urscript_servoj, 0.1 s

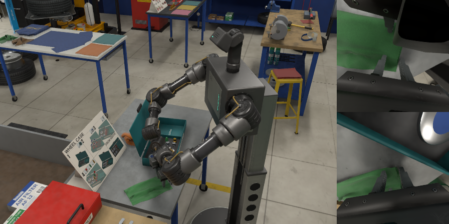R joints 59 9 -101 82 -61 -22 50, 409 -23 857, -5 16 -98, -95 -30 0, 36. L joints 58 14 -104 94 -58 -33 89, 386 52 857, 5 -16 -99, -95 -30 0, 36. Torso joints 932. Base. Camera 557 1325 2168, -12 -83 -54, -99 15 -2
servoj([1.0281, 0.1573, -1.7656, 1.4374, -1.0608, -0.3837, 0.8717]) # right
rq_move(171) # right
servoj([1.0064, 0.2513, -1.8114, 1.6432, -1.0151, -0.5804, 1.5522]) # left
rq_move(172) # left
set_torso([0.932])
set_base([0.000, 0.000, 0.0000])

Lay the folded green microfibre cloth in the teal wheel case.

servoj([1.0235, 0.1548, -1.7683, 1.4258, -1.0533, -0.3832, 0.8627]) # right
servoj([1.0005, 0.2507, -1.8137, 1.6351, -1.0060, -0.5818, 1.5412]) # left
set_base([0.000, 0.000, -0.0002])
